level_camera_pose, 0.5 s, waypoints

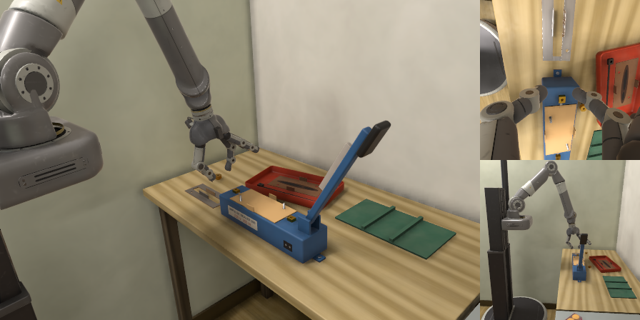R -97 454 1054, 15 98 12, 77 -19 61, 40, tips 0 -33 176, 30 125 157, 0 30 178, -30 125 157. Base. Camera 593, -3 38 93, 100 8 0
R476614513515598512577481561040t500500500i500500500m500500500r500500500 B500500500

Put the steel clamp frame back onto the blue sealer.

R463618537502600501578498563040
